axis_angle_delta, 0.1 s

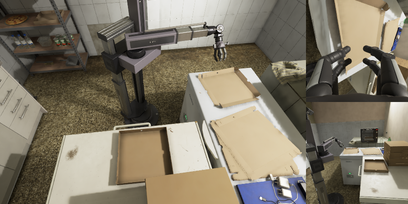R 622 450 131, 53 -40 -75, 60 -45 66, 30, tips 18 -23 146, 18 23 146, -18 23 146, -18 -23 147. Camera 874 -770 990, -39 46 -80, 78 63 -2

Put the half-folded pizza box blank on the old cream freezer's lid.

position: 0.0 0.0 -2.6; rotation: -0.60 -0.80 -0.01 1.0; gripper: 3.0; thumb: 0.0 0.0 0.0; index: 0.0 0.1 0.1; middle: 0.0 0.1 0.1; ring: 0.0 -0.1 0.0
